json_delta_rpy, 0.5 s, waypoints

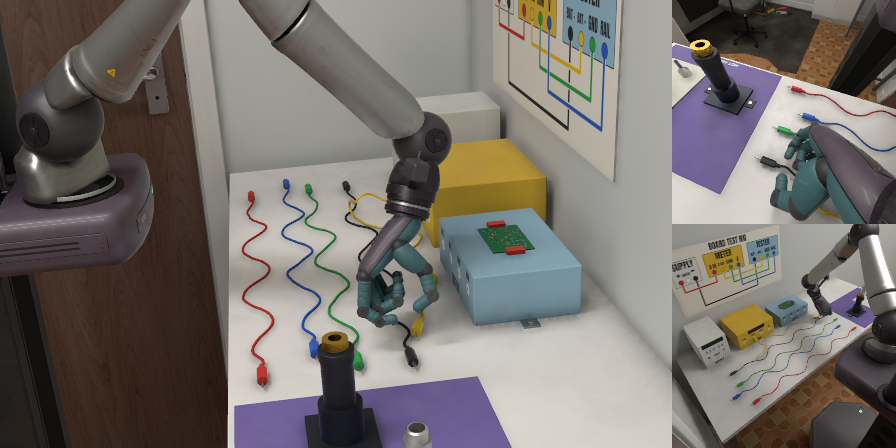R 499 -213 44, 31 -42 -85, -94 -1 -34, 11, tips 17 28 106, 17 66 108, 6 43 75, -10 40 66, -22 39 59. Base. Camera 343 -1234 608, 6 92 -38, 99 -10 -7

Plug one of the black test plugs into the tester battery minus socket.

{"arm": {"position": {"x": -5.7, "y": -22.9, "z": -47.9}, "rotation": {"roll": 0.1, "pitch": 19.3, "yaw": 0.9}, "grip": 0.11, "thumb": {"thumb_x": 0.0, "thumb_y": -0.2, "thumb_z": 0.1}, "index": {"index_x": -0.6, "index_y": -0.7, "index_z": -0.1}, "middle": {"middle_x": -0.1, "middle_y": 0.1, "middle_z": 0.2}, "ring": {"ring_x": -0.1, "ring_y": -0.6, "ring_z": -0.4}, "little": {"little_x": 0.2, "little_y": 0.0, "little_z": 0.0}}, "base": {"forward": 0.1, "left": 0.1, "turn_left": 0.0}}
